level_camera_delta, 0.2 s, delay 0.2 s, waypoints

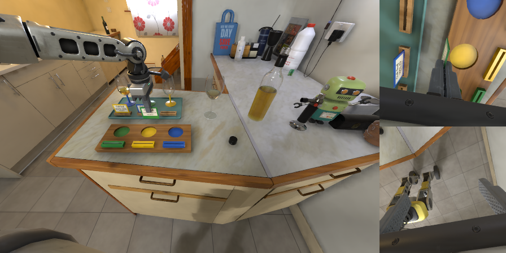R 394 5 113, 0 100 0, 98 0 -20, 110. L -168 306 423, 0 100 1, -1 1 -100, 1. Base. Head 12 44. Camera 406, 0 69 72, 100 0 0

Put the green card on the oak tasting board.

R500500500500500500500 L420500450498500500499 B500500500
